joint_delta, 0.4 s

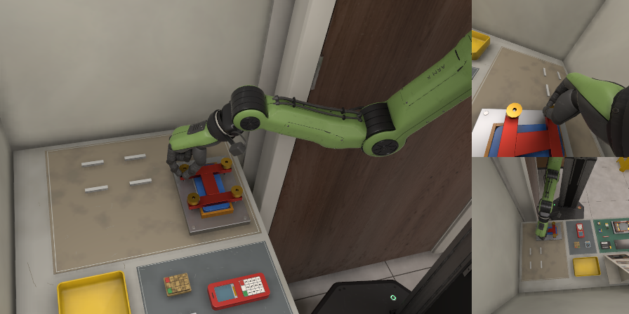R joints 22 6 85 -67 18, 621 -208 877, 7 8 -99, 96 -28 4, 0, tips 21 42 121, 17 57 123, 7 44 65, -10 41 57. Torso joints 773. Base. Camera 671 475 1706, -15 -65 -74, -99 10 11

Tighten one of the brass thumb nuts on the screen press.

R473516519524672500t498517493i503479491m500501498r500501498 B500500499
